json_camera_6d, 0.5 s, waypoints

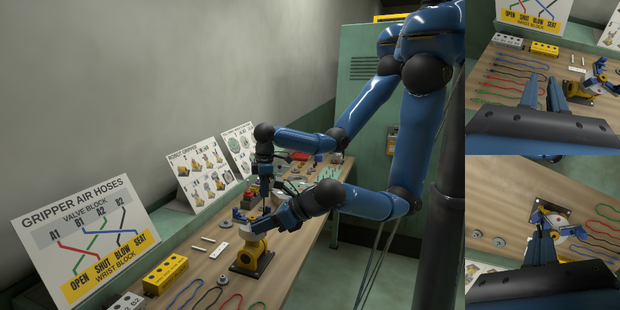R 116 139 1142, 3 96 29, 5 29 -96, 4. L 74 198 868, -72 46 51, 43 -27 86, 20. Base. Camera 1542, -3 -96 -29
{"right": {"position": [0.116, 0.139, 1.142], "rotation": [0.998, -0.041, 0.037, 0.048, 0.287, -0.957], "gripper": 0.004}, "left": {"position": [0.074, 0.198, 0.868], "rotation": [-0.539, -0.842, 0.001, 0.429, -0.274, 0.861], "gripper": 0.020}, "base": [0.000, 0.000, 0.000]}

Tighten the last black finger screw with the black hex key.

{"right": {"position": [0.115, 0.138, 1.144], "rotation": [0.340, -0.283, 0.897, 0.940, 0.073, -0.333], "gripper": 0.000}, "left": {"position": [0.074, 0.198, 0.868], "rotation": [-0.539, -0.842, 0.001, 0.429, -0.274, 0.861], "gripper": 0.020}, "base": [0.000, 0.000, 0.000]}
